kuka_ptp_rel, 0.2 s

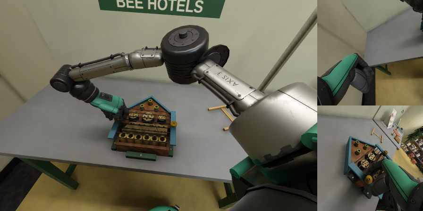R joints 102 7 -112 71 98 -109 170, 487 -68 112, 0 1 -100, -33 -94 -1, 26, tips 13 23 124, 25 63 125, 7 64 126, -10 42 56, -22 42 51. L joints 93 98 -70 129 87 -70 24, 409 336 272, 0 1 -100, -99 17 0, 0, tips 22 -44 80, 17 -48 125, 6 -43 74, -10 -41 66, -22 -39 60. Torso joints 273. Base. Head -28 39. Camera 116 -41 511, 62 -37 -69, -47 -88 4

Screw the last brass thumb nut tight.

R: PTP_REL {A1 0.01, A2 0.08, A3 0.01, A4 0.08, A5 -0.01, A6 0.02, A7 0.00}
R: GRIP(36.2)
R: SET_thumb({thumb_x 0.5, thumb_y -1.3, thumb_z 0.0})
R: SET_index({index_x 0.0, index_y 8.4, index_z 0.4})
R: SET_middle({middle_x -0.9, middle_y 9.2, middle_z -1.0})
R: SET_ring({ring_x 0.3, ring_y -1.3, ring_z 3.6})
R: SET_little({little_x 0.1, little_y -1.5, little_z 3.0})
L: PTP_REL {A1 0.02, A2 -0.05, A3 0.02, A4 0.04, A5 -0.04, A6 -0.06, A7 0.08}
